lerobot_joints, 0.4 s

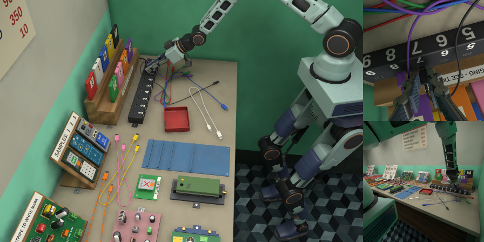R joints 45 60 15 91 -24 -17 0, 676 -360 70, 73 -22 -64, 29 96 1, 15. Torso joints 397. Base. Camera 774 960 1044, -13 -69 -71, -98 18 0
{"j1.pos": 45.1, "j2.pos": 59.5, "j3.pos": 15.2, "j4.pos": 90.8, "j5.pos": -24.0, "j6.pos": -16.9, "j7.pos": 0.5, "grip.pos": 11, "t1.pos": 397.3, "forward.pos": 0.0, "left.pos": 0.0, "turn_left.pos": 0.0}

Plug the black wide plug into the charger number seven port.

{"j1.pos": 44.5, "j2.pos": 61.9, "j3.pos": 14.5, "j4.pos": 89.5, "j5.pos": -23.9, "j6.pos": -17.6, "j7.pos": 0.2, "grip.pos": 0, "t1.pos": 396.8, "forward.pos": 0.0, "left.pos": 0.0, "turn_left.pos": 0.0}
